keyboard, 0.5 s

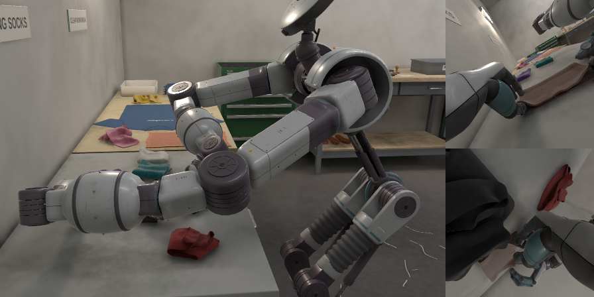R -207 547 1156, -95 31 6, 11 50 -86, 22, tips 21 37 153, 30 79 154, 5 79 154. L -420 551 1113, 1 84 54, 11 53 -84, 20, tips 21 -38 153, 30 -78 155, 5 -79 154. Base. Camera 1394, 0 30 95, 100 -1 0

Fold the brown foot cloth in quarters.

R> d22 r13 s12 k3 e3 l7 z8 thumb 0 -2 0 index 0 2 0 middle 0 3 0 L> d4 r6 s32 k8 l1 z7 thumb 0 4 0 index 0 -3 0 middle 0 -3 0
